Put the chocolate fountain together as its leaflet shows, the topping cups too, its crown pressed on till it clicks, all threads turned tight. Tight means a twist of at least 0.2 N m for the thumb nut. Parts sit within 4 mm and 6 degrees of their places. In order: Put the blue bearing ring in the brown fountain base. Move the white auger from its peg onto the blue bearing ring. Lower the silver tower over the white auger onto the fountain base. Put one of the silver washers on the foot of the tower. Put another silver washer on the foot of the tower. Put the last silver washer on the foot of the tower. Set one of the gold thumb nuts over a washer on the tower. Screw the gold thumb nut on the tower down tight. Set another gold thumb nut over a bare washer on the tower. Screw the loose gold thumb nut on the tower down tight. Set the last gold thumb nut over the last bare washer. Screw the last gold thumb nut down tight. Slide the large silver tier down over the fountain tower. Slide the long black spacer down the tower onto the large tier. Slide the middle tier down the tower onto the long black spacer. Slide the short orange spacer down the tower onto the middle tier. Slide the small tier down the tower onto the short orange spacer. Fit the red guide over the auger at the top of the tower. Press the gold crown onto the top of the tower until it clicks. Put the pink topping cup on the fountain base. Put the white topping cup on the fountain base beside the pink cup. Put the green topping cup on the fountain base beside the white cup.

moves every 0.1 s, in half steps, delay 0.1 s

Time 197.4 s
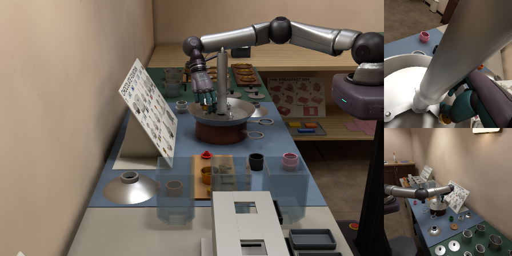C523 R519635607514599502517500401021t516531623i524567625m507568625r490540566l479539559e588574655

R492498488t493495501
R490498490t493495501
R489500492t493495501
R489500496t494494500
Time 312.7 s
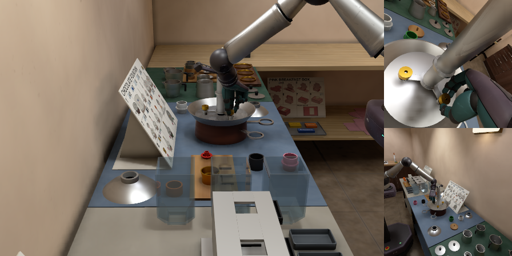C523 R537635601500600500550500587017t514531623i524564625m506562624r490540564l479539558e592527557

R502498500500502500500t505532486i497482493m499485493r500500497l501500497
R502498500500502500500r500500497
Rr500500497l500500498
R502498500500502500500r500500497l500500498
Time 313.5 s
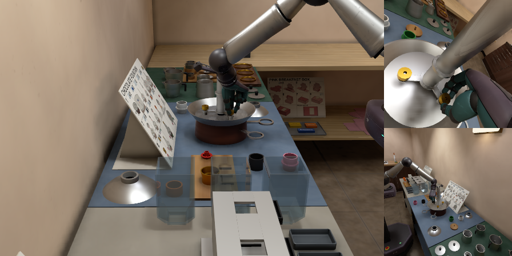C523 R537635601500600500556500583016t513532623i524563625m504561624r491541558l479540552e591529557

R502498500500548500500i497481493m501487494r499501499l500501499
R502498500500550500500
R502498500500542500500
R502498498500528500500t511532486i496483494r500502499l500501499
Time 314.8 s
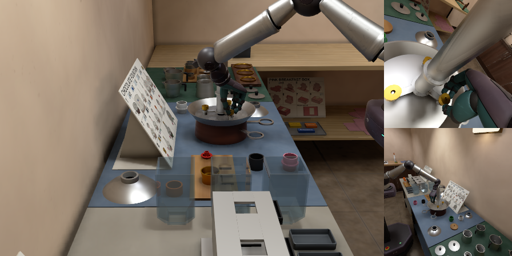C523 R537635601500600501580499560017t509531623i525563625m506562625r490543556l478542550e587535559

Rt503491500i500509499m500510500r500498504l500498504
Rt506491501i499507500m501506501l500499503
Rt505495501i499504500r500498507l501498506
R502496498t503499501r500500504l500499502
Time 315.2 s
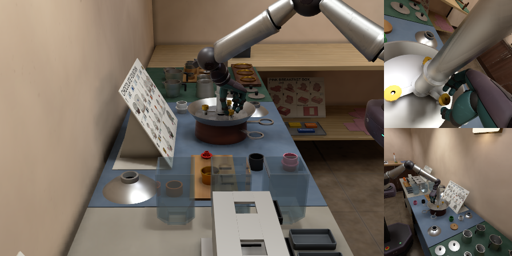C523 R537635601500600500580500560035t513522624i524572625m506571625r490541559l478541554e587535559

R502486498r500500502l500500502
R505472495t501501500i500499500m500501500r500500502l500500502
R509460485
R515452476r500500502
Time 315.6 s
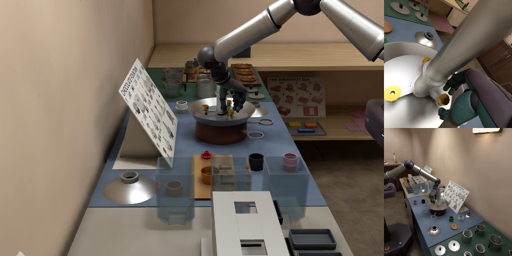C523 R537633601500600500580500560035t514522624i524572625m506571625r490541563l478540556e587534558

R518454469r500500502l500500502
R518460471
R514474478r500499501
Rl501499501
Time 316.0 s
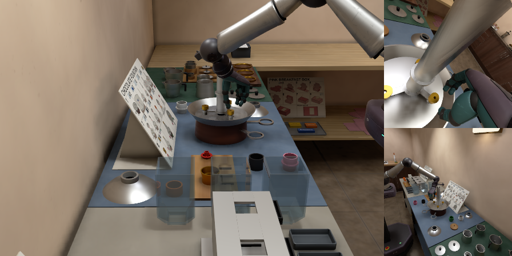C523 R539626597500600501580500560034t515522624i524571625m506572625r490541565l478540559e590528556

hold
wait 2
Rt500499501i499502501m500499500
Rt500492501i498510502m499492496
Rt500480502i496522502m499476477
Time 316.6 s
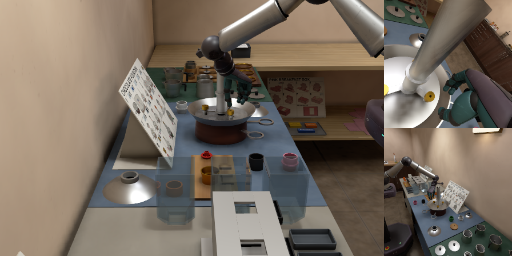C523 R540625596500600500580500560036t515521625i524573626m506571625r490540566l479539560e591526555

Rt501471499i494526499m499475462
Rt500474497i494524496m499484461
Rm500494475
Rt500493498m501500489
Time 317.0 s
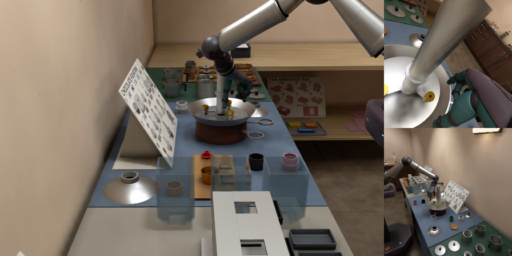C523 R540625596500600500580500560067t515492624i517602625m505545584r490540566l479539560e591527555

Ri499501499m501499494
Ri499500500m501500496
hold
hold
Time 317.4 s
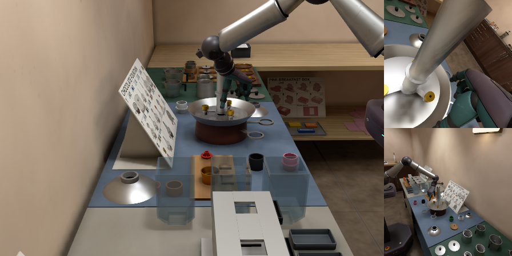C523 R540625596500600500580500560072t515488623i516605624m506544576r490540566l479539560e591527555

hold
Re507506518
Re516510536
Re523516553
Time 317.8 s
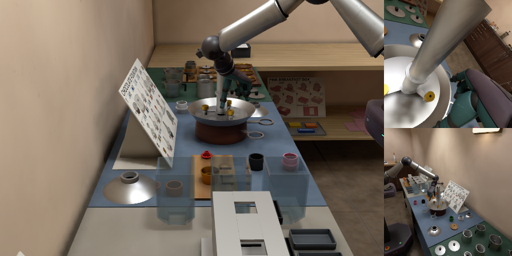C523 R540625596500600500580500560072t515488623i515606624m506544575r490540566l479539560e592527557

Re525522560
Re527526562
Re527532564
Re527536564
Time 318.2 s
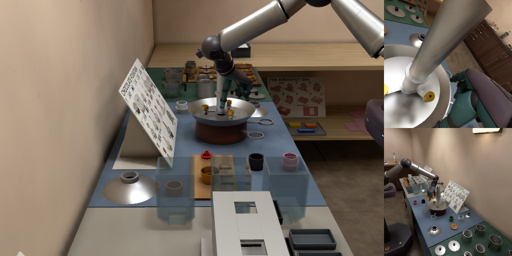C523 R540625596500600500580499560072t515488623i515606624m506544575r490540566l479539560e595529564

Re525542564
Re525546562
Re521542551
hold
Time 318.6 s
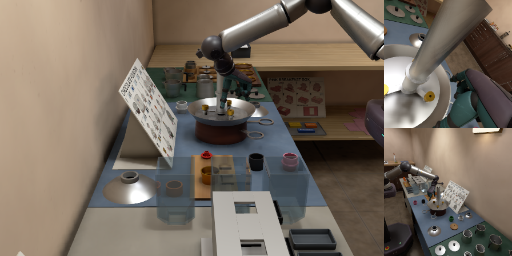C523 R540625596500600500580500560072t515488623i515606624m506544575r490540566l479539560e600537576

hold
hold
hold
hold
R500492490502496502500t500510502i500489502
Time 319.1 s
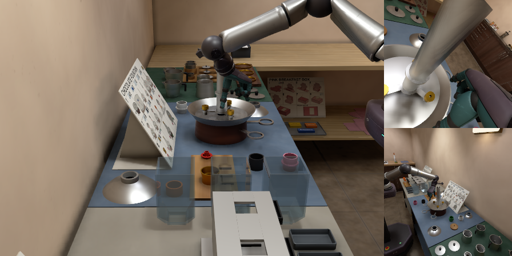C523 R540625596500600500580500560072t515488623i515606624m506544575r490540566l479539560e601539578

R498486477503492505500
R491488451509484508500i500493501e503478486
R483496428512474510500t500505500i500496500e496476477
R470506401516462513500i500496500e486476469
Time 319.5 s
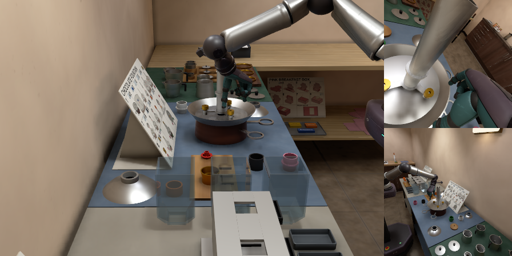C523 R539624592498600503577500564058t515497625i515595626m506544575r490540566l479539560e601537577

R457514384517452517500t500503500e477478459
R444516376517444519500t500502500i500498500e470482456
R436518374514442521500t500515500i500486500m500499497r500501498l500501498e464490453
R429518379512440523500t500505500i500495500m500500499r500501500l500500499e462496454
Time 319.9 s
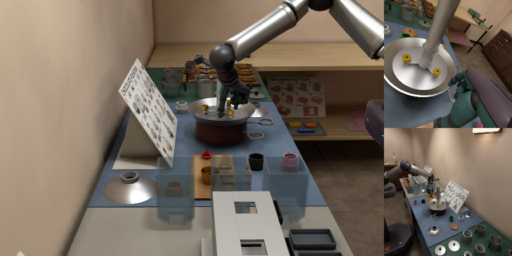C523 R532626575487599510558500581051t515501625i515591626m506544575r490540566l479539560e598533571

R425518382510438524500t501516500i501485500m500500497r500500498l500501498e461500456
R419514387508436524500t500493500i500509500m500500501r500500501l500500501e463504458
R415512390508436524500e464510463
R408510395505436525500i499511499m500500502e467514467
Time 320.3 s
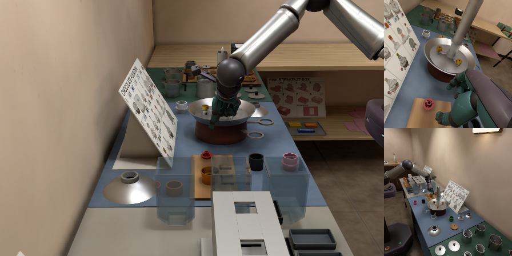C523 R519628556472596508528500596040t515509625i516584626m506544573r490540565l479539559e592533564

R403510400501436525500e468520474
R400508406499436524500e471522480
R395506411498436524500e474526487
R391504418495436526500e475532493
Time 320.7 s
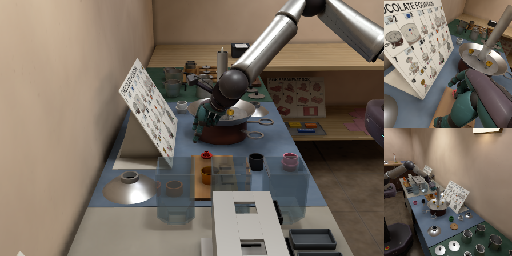C523 R501630538457590495489500599051t515502625i515591625m506544574r490541566l479539560e586536559

R386504424493436525500e476540499
R380504433491436525500e475550505
R377506438489438524500
R373508450487440526500
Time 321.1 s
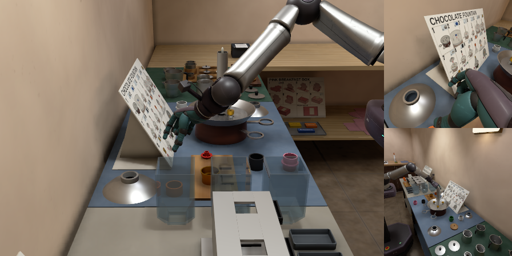C523 R482631525451584475455500590051t515502625i515591625m506544574r490541566l479539560e582543558

R375514462485446526500
R388522479485454524500
R406534492486466522500
R435546502487478516500
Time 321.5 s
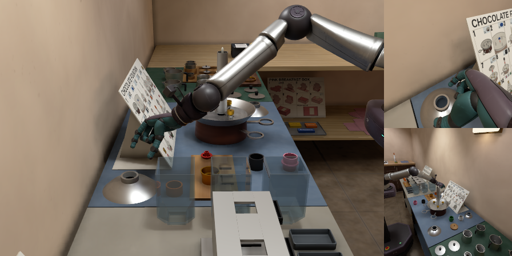C523 R465633518451576458435500576051t515502625i515591625m506544574r490541566l479539560e578552559

R460556507490488510500
R480558508
R492554509
R499538506
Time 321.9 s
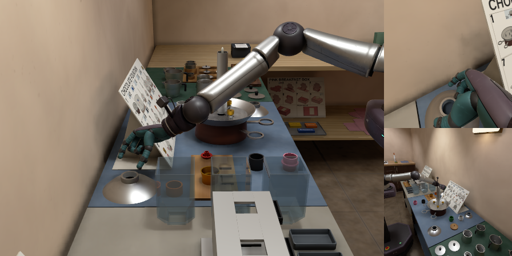C523 R458642518451571450429500570051t515502625i515591625m506544574r490541566l479539560e575564559

hold
hold
hold
hold
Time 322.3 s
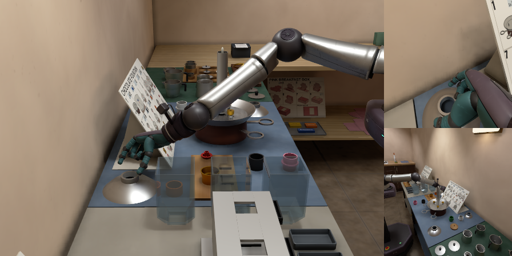C523 R458646519450571450429500571051t515502625i515591625m506544574r490541566l479539560e575568560

R500508500500500502500t500503499i500495500
R500520500
R500532500t500503500i500495500
R500540502t500506500i500495500
R500536500i500495500
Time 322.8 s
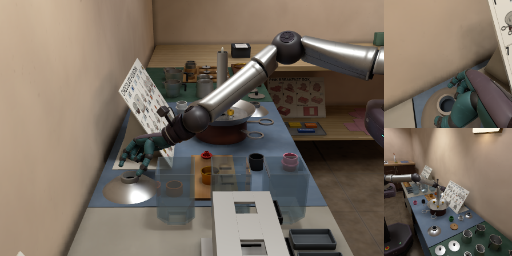C523 R458649519450571450429500570045t515505624i515586625m506544574r490541566l479539560e574572560

R502530500i500495500
Rt500504500i500495500
Rt500504500i500495500
R502502500t500504500i500495500
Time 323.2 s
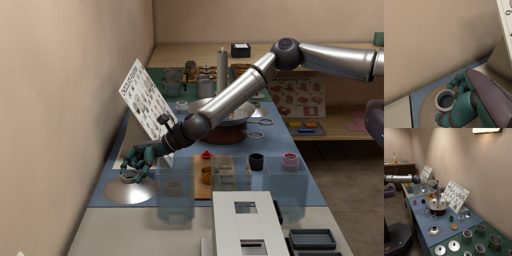C523 R457654519450570450429500570036t515511624i515579625m506544574r490541566l479539560e574576560

R502500500t500504500i500501500
Rt500504500i500501500
Rt500499500i500499500
Rt500509499i501489499m500500499r500500499l500500499
Rt501518497i502479496m500500497r500500497l500500497
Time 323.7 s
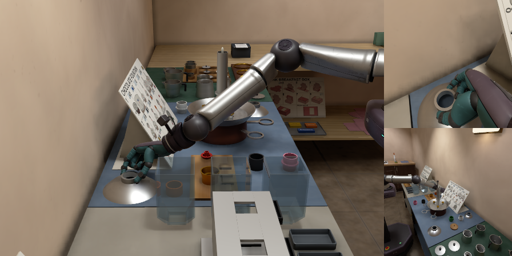C523 R457654519450570450429500571030t515515624i515576625m506544574r490541565l478539559e574576560

Rt502526495i503474494l501500497
Rm500500497r500500497
Rt502527494i503474493m500500497r500500497l501501498
Rm500500497l501500498
R502488500m500500497r500500497l500500498
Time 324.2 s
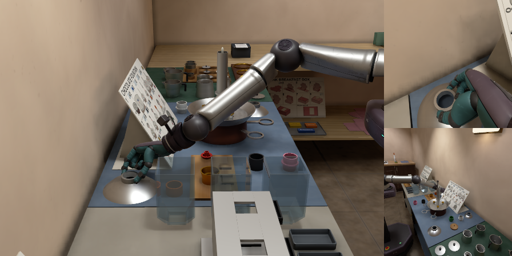C523 R457654519450570450429500571029t515516624i515575625m506544569r490541561l479540556e574576560

R502474500m500500497r500500497l500500498
R506450499
R513428498m500500497r499501498l500501498
R525408497502496500500
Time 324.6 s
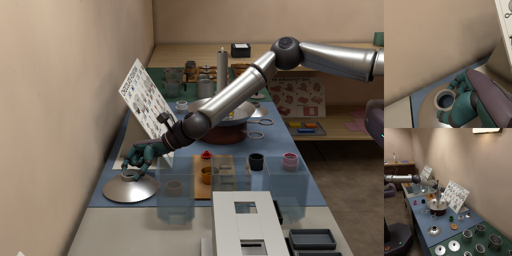C523 R457651519450570450429500571029t515516624i514575625m506544566r491540559l479540553e574574560

R542392494500494500500
R558382493500490500500m500501498r500501498l500501499
R572378493500488500500
R578380494500488500500
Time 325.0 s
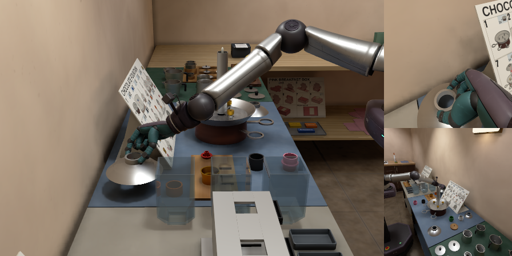C523 R463636518451570449428499569029t515516624i514575625m506544564r490541557l478541552e579560564

R582380497500486500500e568380517
R584382499500486498500
R583382501500486498500
R583382503500486498500
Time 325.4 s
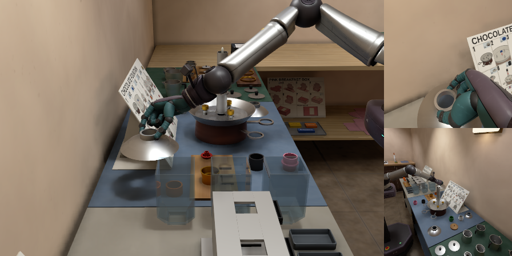C523 R476615518455571445422499563029t515516624i514575625m506545563r490542556l478542551e593537568

R583382503500488500500
R580380505500488500500
R579380505500488500500e602394464
R577378504500488500500e605418483
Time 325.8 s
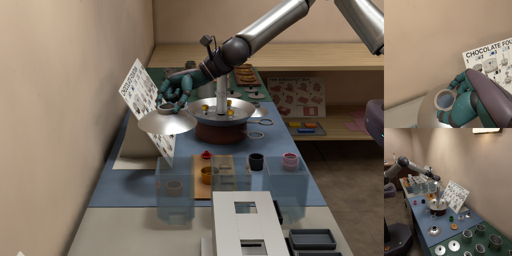C523 R489596518459571443419499558029t515516624i514575625m506545563r490542556l478542551e608518564

R577376502498488500500e604456522
R575376500498488500500e601482547
R571378499498488500500e592502560
R564390498500490500500e577510553
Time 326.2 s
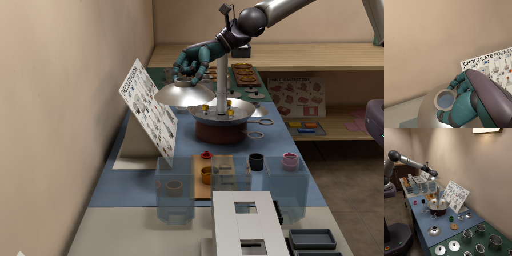C523 R501577519462571441416500554029t515516624i514575625m506545563r490542556l478542551e624512567

R549408497500492500500
R535436496
R519462497
hold
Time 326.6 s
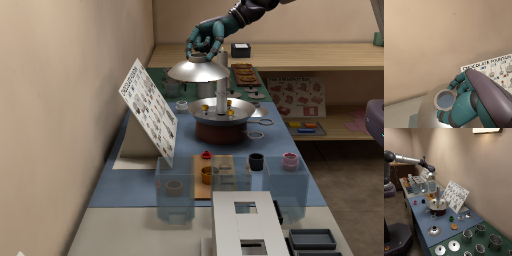C523 R508564519464571440414500551029t515516624i514575625m506545563r490542556l478542551e632512572

hold
R502496498500498502500
hold
hold
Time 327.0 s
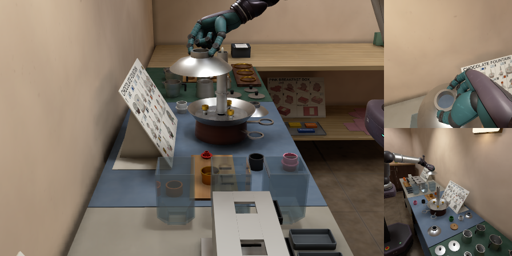C523 R509563519465571439413500550029t515516624i514575625m506545563r490542556l478542551e632513573

hold
B500495500
B500486500
B500474501
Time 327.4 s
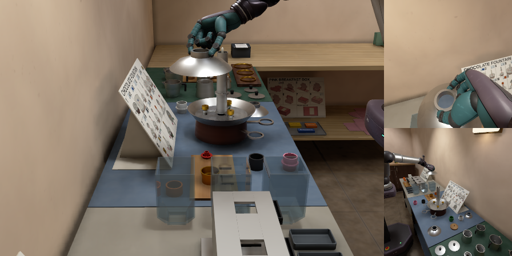C523 R509563520465571439413499550029t515516624i514575625m506545563r490542556l478542551e632513575

B500464501
Rt501526494r500501500 B499455501
B499447500
B499440501
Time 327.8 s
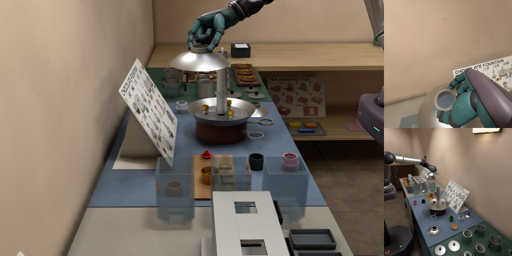C523 R509563535465571439413499550029t514516624i514575625m506545563r490542556l478542551e632513587

B500435501
B500432501
B500429501
B499429501
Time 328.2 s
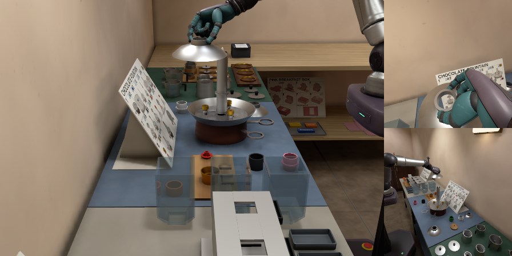C523 R509563565465571439413499549029t514516624i514575625m506545563r490543556l478542551e632513620

B499430501
B499433501
B500438501
R502498498 B500444501
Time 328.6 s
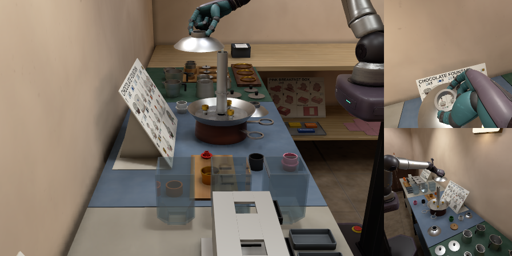C523 R509563593465571439413499549029t514516624i514575625m506545563r490543556l478542551e632513648

B500451501
B499460501
B499470501
B500480500
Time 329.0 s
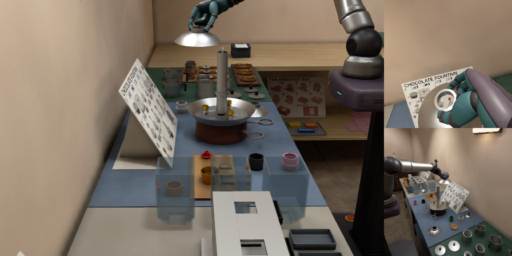C523 R509563609465571438413500549029t514516624i514575625m506545563r490543556l478542551e632513663

B500490500
hold
hold
hold
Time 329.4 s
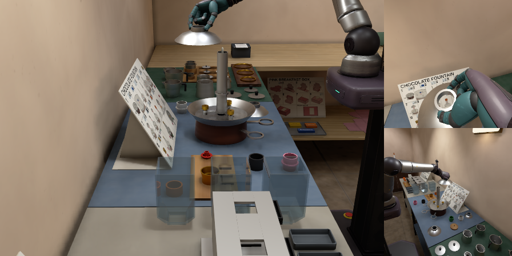C523 R509563612465571439413499549029t514516624i514575625m506545563r490543556l478542551e632513668

hold
R513496505500496500500t504526494
R529494506500492500500
R553492510500484500500
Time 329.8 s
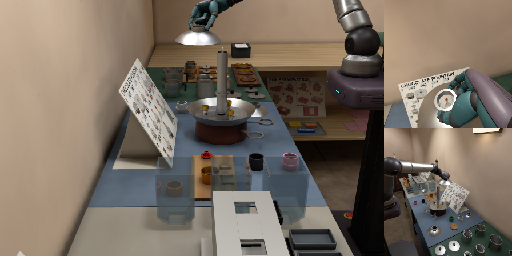C523 R510563613466571438412499547029t515516624i514575625m506545563r490543556l478542551e633514670

R571490513500476500500
R584486518500472500500e553580587
R588484519498470500500e553590587
R576486516498474500500
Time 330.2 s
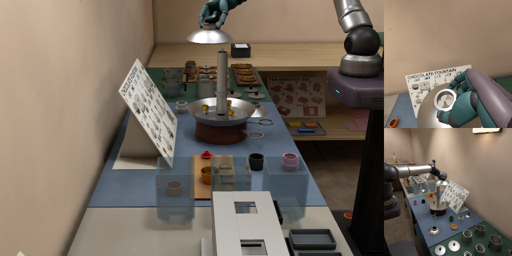C523 R522561615475571434407500536029t515516624i514575625m506545563r490543556l478542551e641523681

R559490513498478500500
R537494507
R520496502
hold
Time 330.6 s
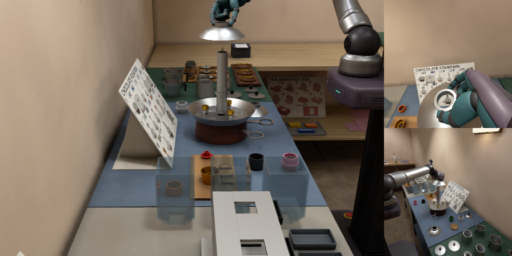C523 R530560617481571432404500527029t515516624i514575625m506545563r490543556l478542551e645531687

Rt501527494
hold
hold
R503516494
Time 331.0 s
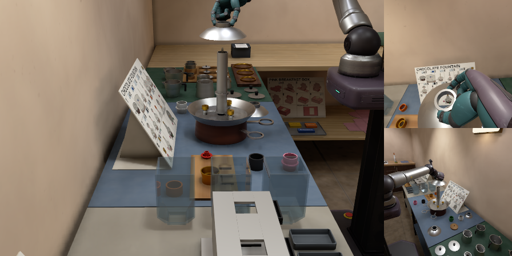C523 R530560617481570432404500526029t514516624i514575625m506545563r490543556l478542551e645532688

R502536490
R502554490
R503562493
R503564496
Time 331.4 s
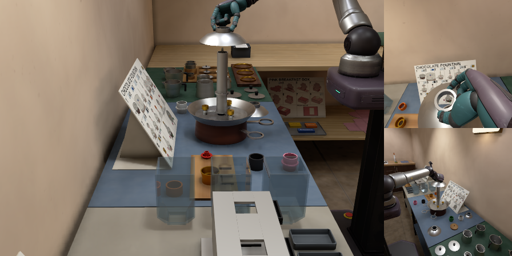C523 R530567615481570432404500526029t514516624i514575625m506545563r490543556l478542551e645531687

R505564497e493508505
R502560498
R502554498
R502538500
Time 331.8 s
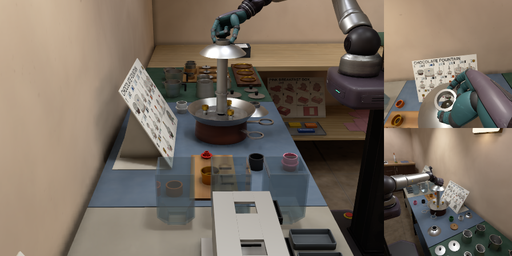C523 R530577615481570431404500526029t514516624i514575625m506545563r490543556l478542551e644533688

hold
hold
hold
hold
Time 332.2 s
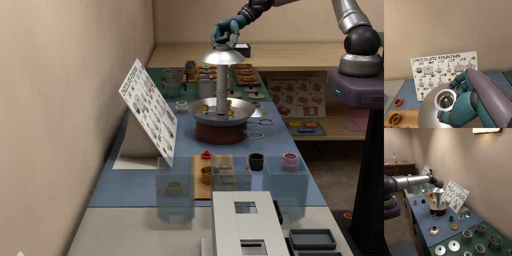C523 R530580615481570431404500526029t514516624i514575625m506545563r490543556l478542551e643533688

R502498498
R503500496500500498500
R501502496t504527494
R501504496498500498500
R500508498
R502516498
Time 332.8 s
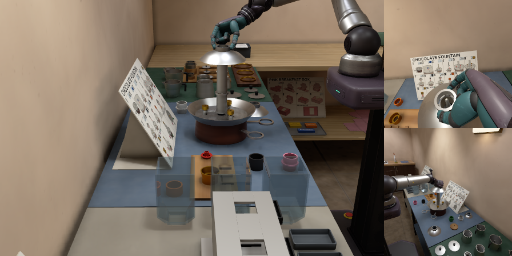C523 R530581615482570431404501526029t515516624i514575625m506545563r490543556l478542551e643532688

R504532499
R504552499
R502574500e482500497
R502590498e473496493
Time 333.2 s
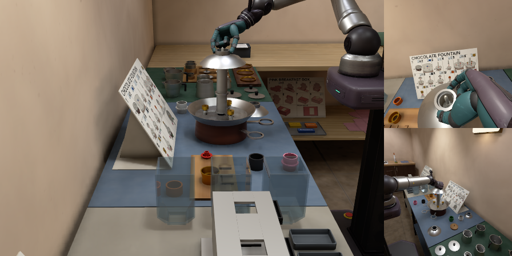C523 R530585615482570431404502526029t515516624i514575625m506545563r490543556l478542551e642532688

R502602498
R502604498
R504602499
R504592499
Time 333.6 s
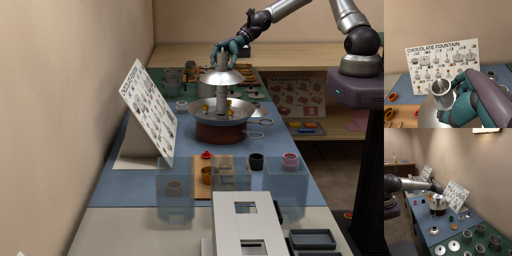C523 R530602615482570431404502526029t515516624i514575625m506545563r490543556l478542551e634529684

R504572501
R502554500
R502538502
R502528500
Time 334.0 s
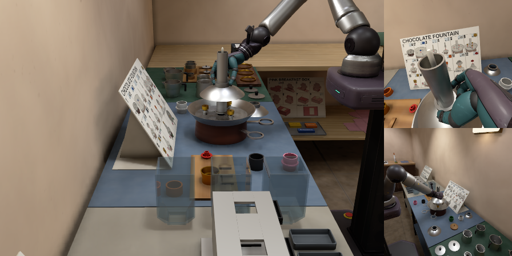C523 R530614615482570431403502526029t515517624i514576625m506545563r490543556l478542551e624521674

R502516500
hold
Rt502527494
hold
